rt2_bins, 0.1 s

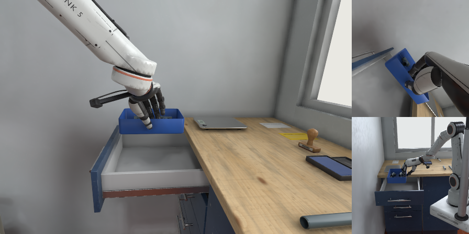R 612 6 965, 47 7 -88, 52 78 34, 0, tips 22 55 176, 30 74 178, 6 74 177, -18 73 173, -40 73 155. Camera 160 -456 1162, 77 58 -26, 61 -79 4

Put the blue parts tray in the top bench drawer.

0 130 129 111 128 128 128 255 128 128 128 128 128 128 128 128 128 128 128 128 128 128 128
